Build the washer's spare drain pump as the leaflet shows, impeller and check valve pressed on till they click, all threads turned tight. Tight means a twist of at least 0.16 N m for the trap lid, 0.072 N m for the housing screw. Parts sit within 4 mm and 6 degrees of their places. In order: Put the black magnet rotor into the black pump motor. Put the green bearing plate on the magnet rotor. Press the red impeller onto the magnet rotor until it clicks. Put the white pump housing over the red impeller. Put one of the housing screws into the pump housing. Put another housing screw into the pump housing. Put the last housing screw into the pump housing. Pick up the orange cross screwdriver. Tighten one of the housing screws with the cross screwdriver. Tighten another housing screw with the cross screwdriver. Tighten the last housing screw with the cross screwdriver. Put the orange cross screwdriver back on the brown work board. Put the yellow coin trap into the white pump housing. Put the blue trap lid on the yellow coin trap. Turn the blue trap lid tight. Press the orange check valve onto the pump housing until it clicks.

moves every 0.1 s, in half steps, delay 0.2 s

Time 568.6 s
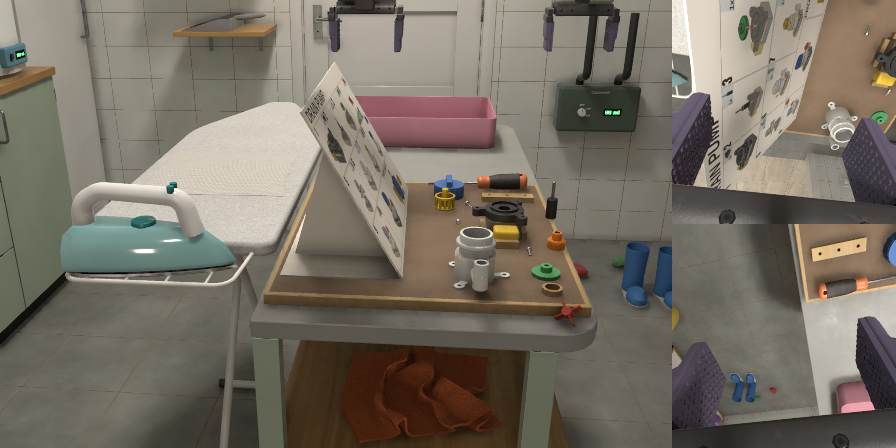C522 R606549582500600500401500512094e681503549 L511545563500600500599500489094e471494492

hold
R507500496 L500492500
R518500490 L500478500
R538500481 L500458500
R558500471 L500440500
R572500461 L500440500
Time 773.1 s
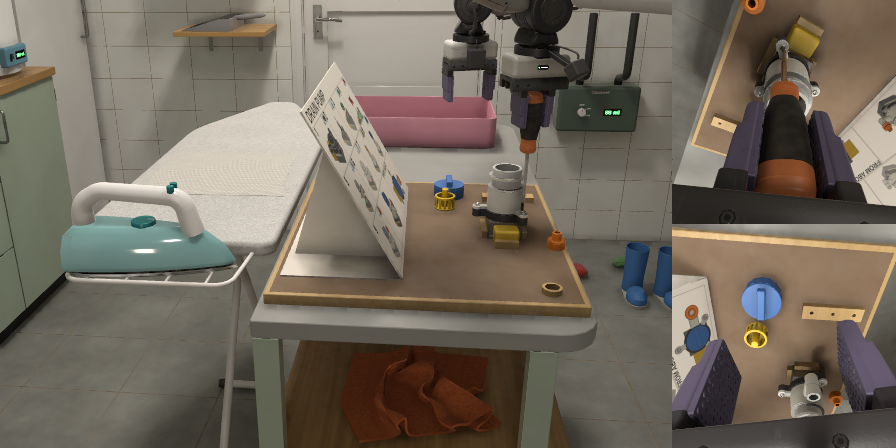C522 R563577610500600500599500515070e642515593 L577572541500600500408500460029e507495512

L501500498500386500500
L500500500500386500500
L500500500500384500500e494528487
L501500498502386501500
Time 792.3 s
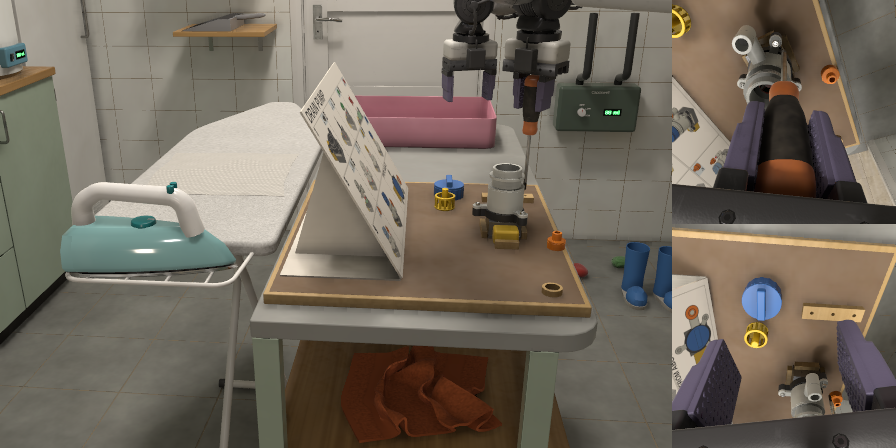C522 R563577610500600500599500515070e641515593 L581569558500600500588500453029e515500514

L494502506502384501500e496520492
L497504503500384500500e500522494
L499504502500384500500
L500504500500384500500
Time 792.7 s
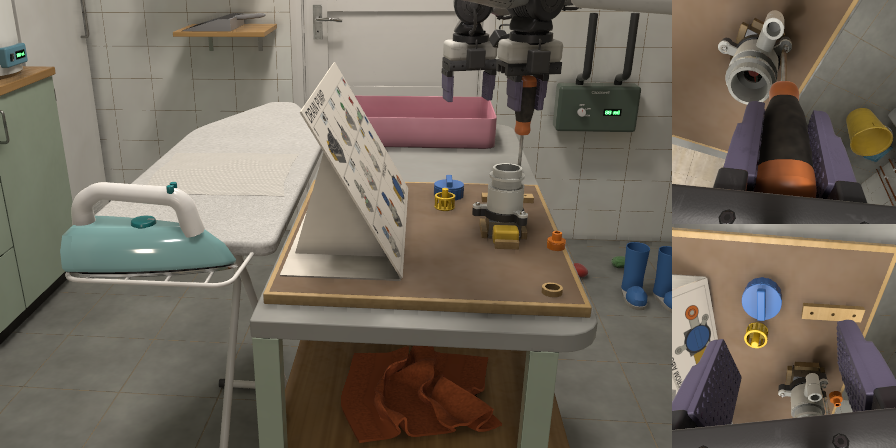C522 R563577610500600500599500515070e641515593 L579570559500600500593500537029e514505513

L500506500500392500500e501524492
L500504500500432500500
hold
hold
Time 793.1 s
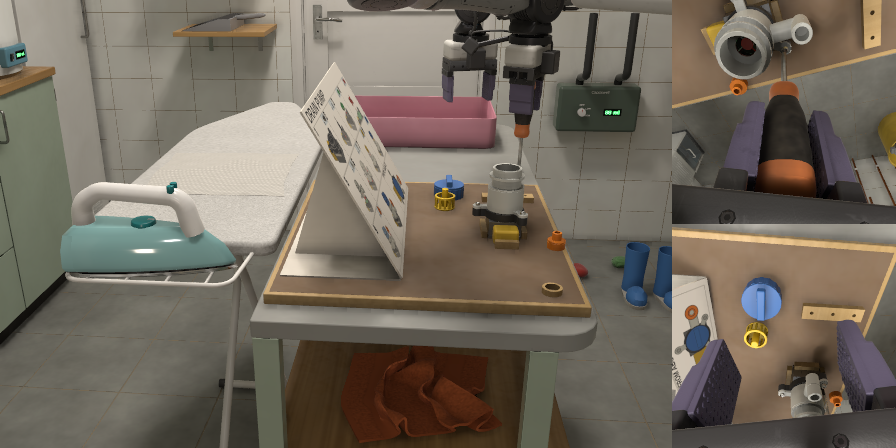C522 R563577610500600500599500515070e642515593 L579571559500600500545500589029e515510511

L500500500500500500500
hold
L503502499
L505506497
L505506497
L503506499
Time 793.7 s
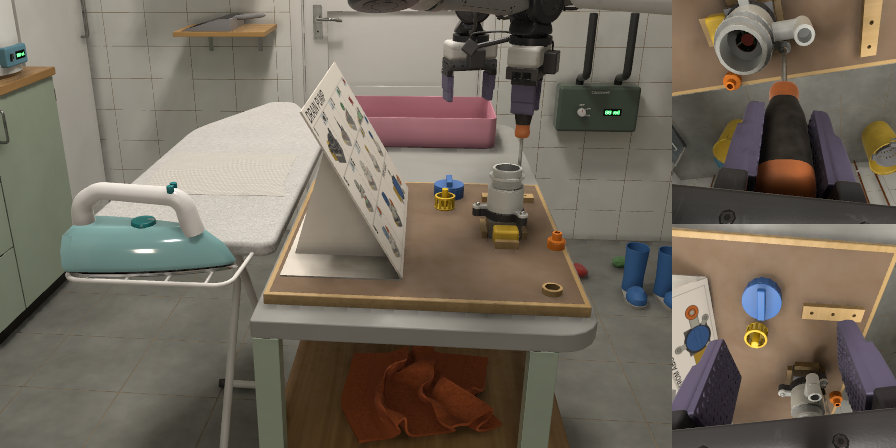C522 R563577610500600500599500515070e642515593 L580571559500600500544500590029e515510511

L500504500
L500504500
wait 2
L501504498500546500500
L499504497500592500500
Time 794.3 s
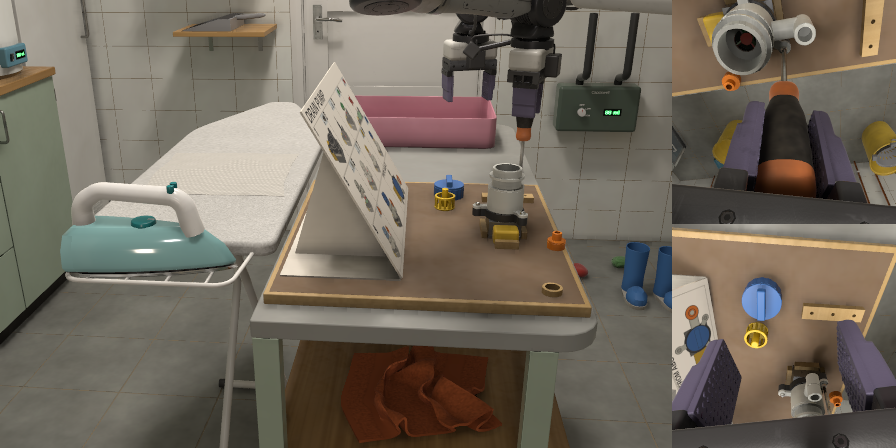C522 R563577610500600500599500515070e642515593 L580572559500600500544500590029e515511511

L499506497500608500500e499476508
L499506497500610500500
L499506497500612500500
L499506497500612500500e500480506
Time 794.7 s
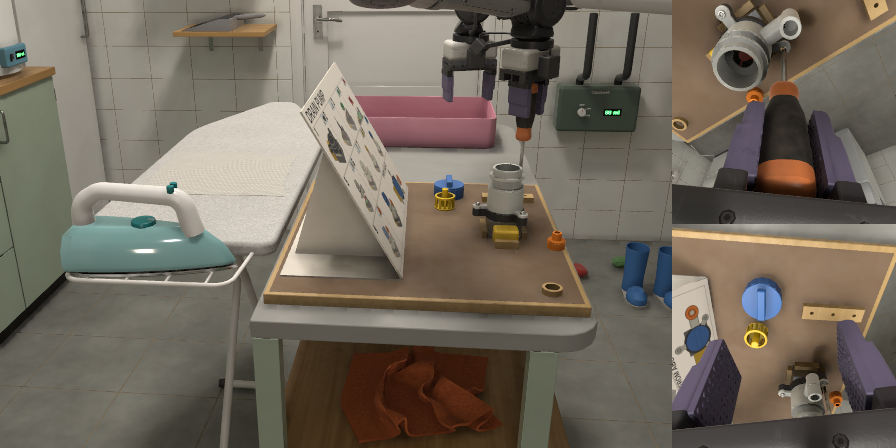C522 R563577610500600500599500515070e641515593 L580572559500600500589500547029e515506512

L498506499500612500500
L498506499500612500500
L498506499499612502500e506482508
L498506499499612502500
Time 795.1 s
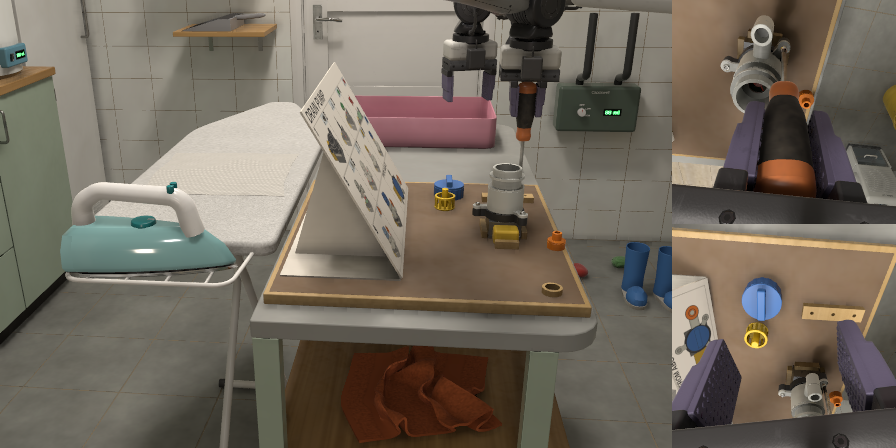C522 R563577610500600500599500515070e641515593 L579572559501600500594499467029e515502514

L498506499500610500500
L498506499500610500500e504484506
L498506499500612500500
L497506501499612502500
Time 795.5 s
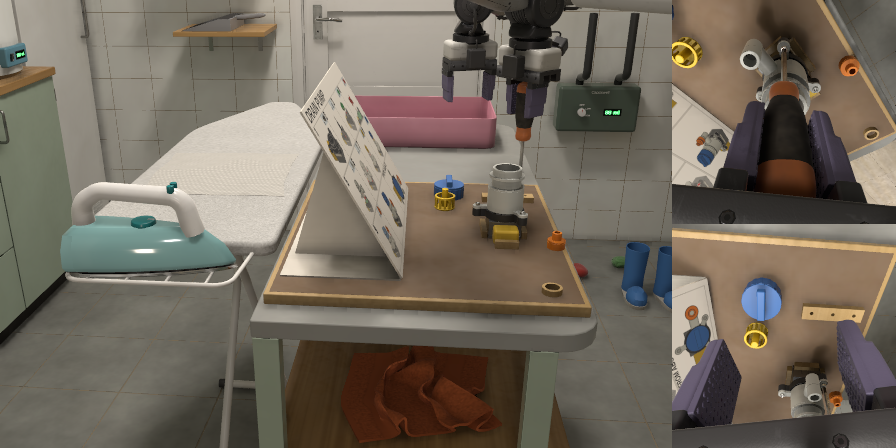C522 R563577610500600500599500515070e641515593 L579572559501600500540500408029e516499515

L498506499502612501500
L498506499502612501500e506486506
L499504502501612503500
L501504503499612502500
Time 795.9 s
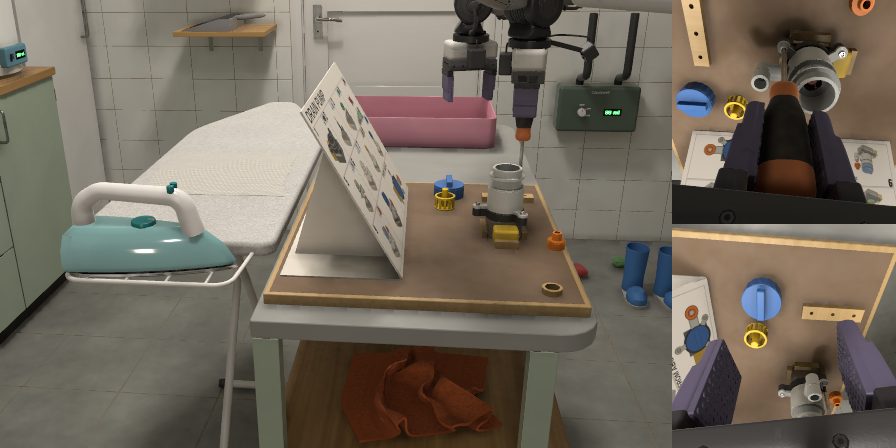C522 R563577610500600500599500515070e641515593 L579572559501600500460501409029e516496516

L500504500502612501500
L500504500502612501500e503488503
L500504500500612500500
L502502501500604500500
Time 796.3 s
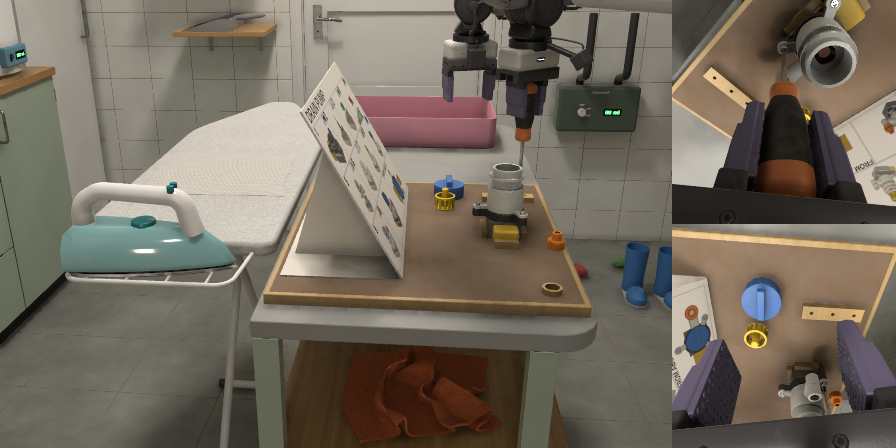C522 R563577610500600500599500515070e641515593 L579572559501600500405501468029e517494517

L500500500502566501500
L500496500502516501500
L499496502500456500500e498492499
L497496501500410500500
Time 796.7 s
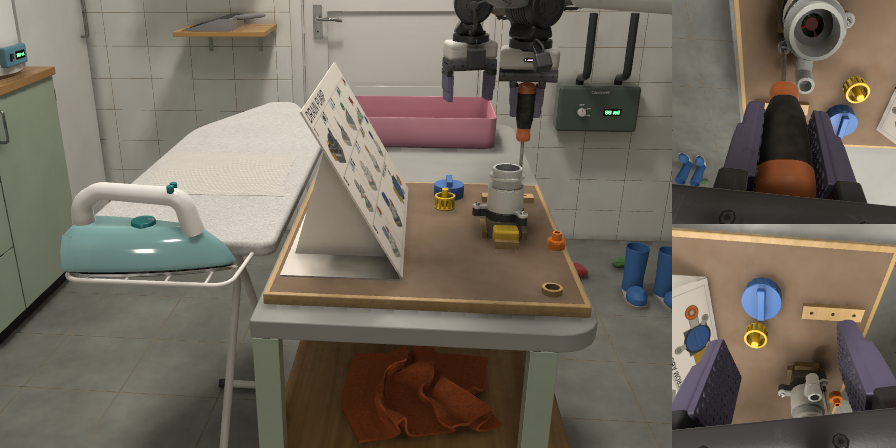C522 R563577610500600500599500515070e641515593 L580572559500600500403500526029e518493517

L498498499499390502500
L499500497499386502500e495506496
L498500499502386501500
L498500499502386501500
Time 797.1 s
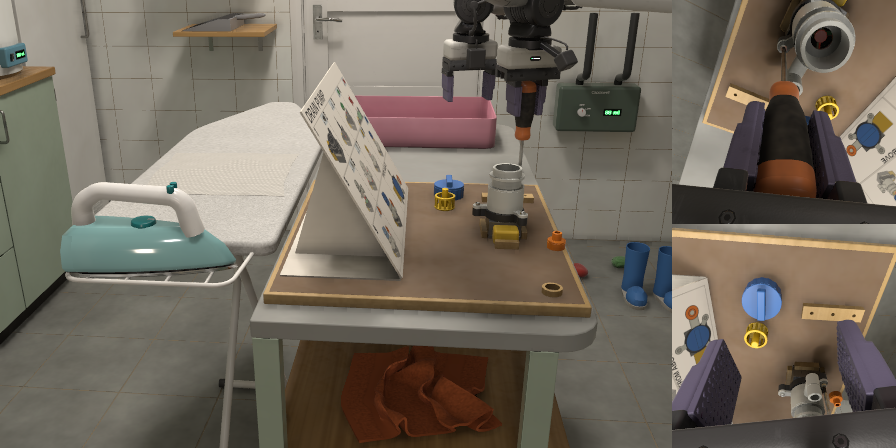C522 R563577610500600500599500515070e641515593 L579572559500600500408500462029e517494517

L499500497500386500500e495508496
L501500498500386500500
L500500500500386500500
L501500498500384500500e499510497
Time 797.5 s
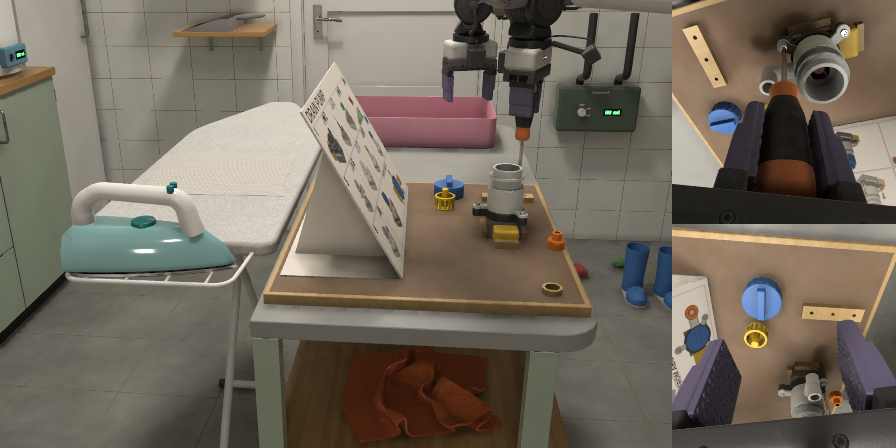C522 R563577610500600500599500515070e641515593 L579572559500600500468500405029e516496516

L501500498500384500500
L501500498500386500500
L501500498500386500500
L501500498500386500500e497514495
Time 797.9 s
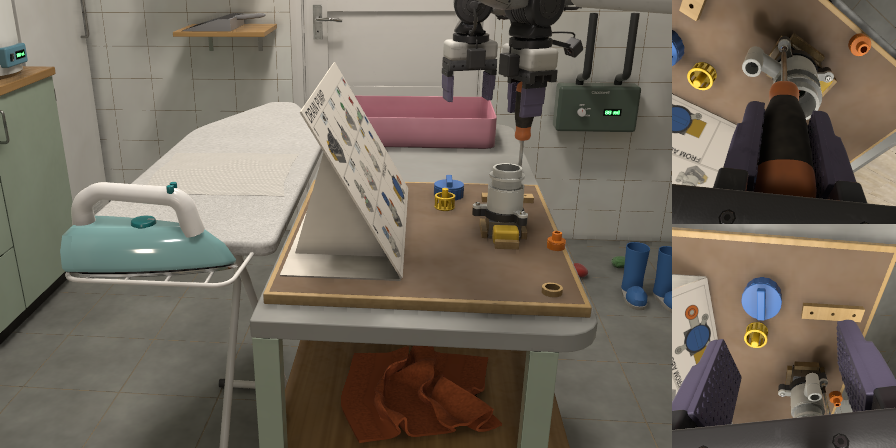C522 R563577610500600500599500515070e641515593 L579572559500600500551500414029e515499515

L502500501500384500500
L502500501498384499500
L503500499500384500500e501518496
L503500499500386500500
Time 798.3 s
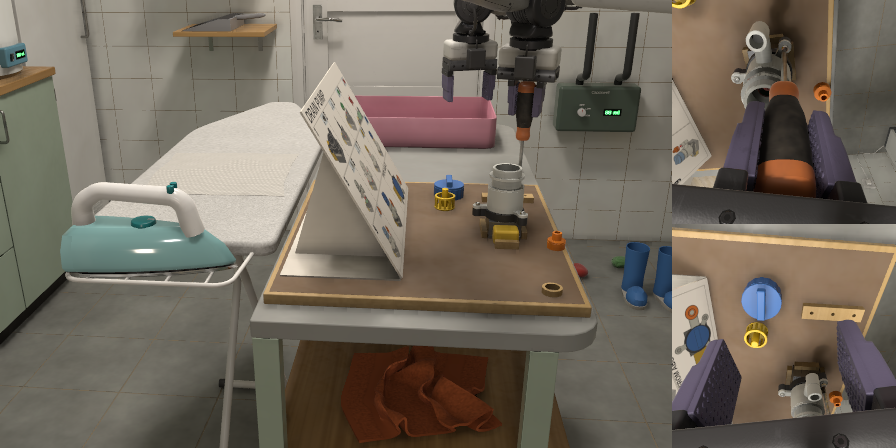C522 R563577610500600500599500515070e641515593 L579572559500600500596500471029e515502514

L502500501500386500500
L501500503500384500500e502520494
L501500503500384500500
L501500503500394500500
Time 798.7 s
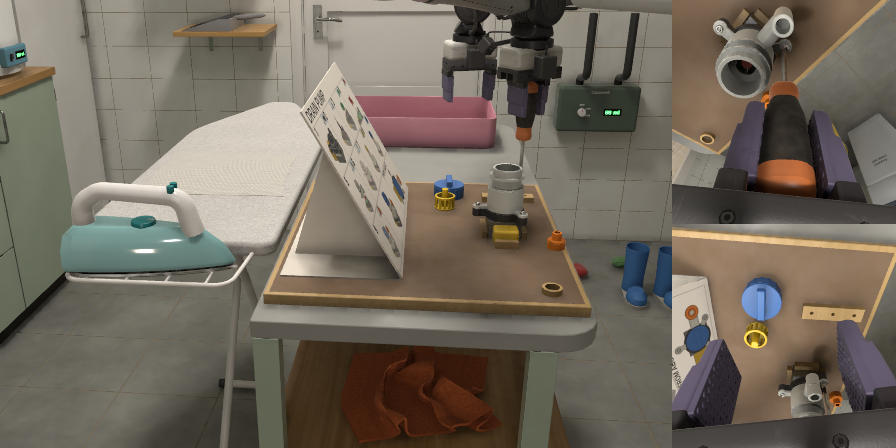C522 R563577610500600500599500515070e641515593 L580572559500600500578500562029e515508512

L500504500500434500500
L500506500500484500500
L501506498500544500500e501488504
L499504497500590500500
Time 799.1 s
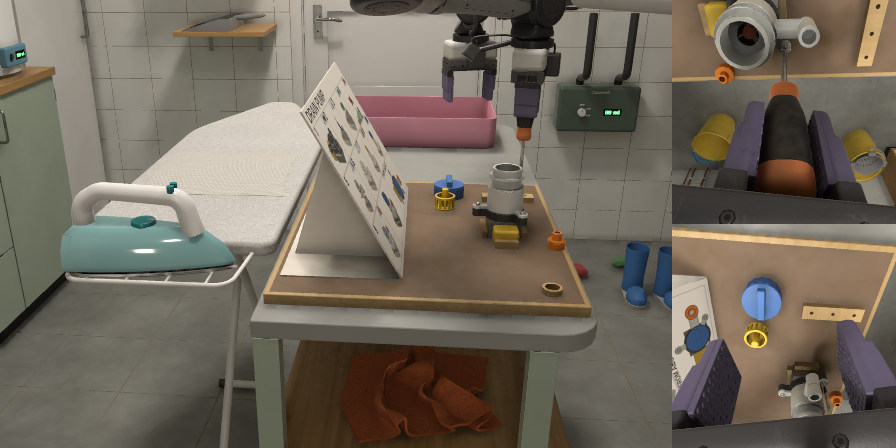C522 R563577610500600500599500515070e641515593 L580572559500600500528500596029e516511511

L499504497500612500500
L499504497500616500500e499476508
L499504497500616500500
L499504497500616500500
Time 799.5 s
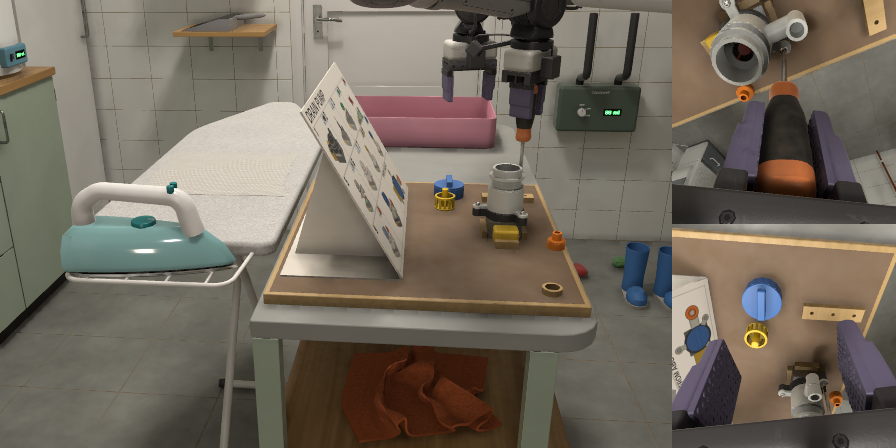C522 R563577610500600500599500515070e641515593 L580572559500600500580500560029e515506512

L499504497500618500500e503478509
L498504499500618500500
L498504499499616502500
L498504499499616502500e508482509
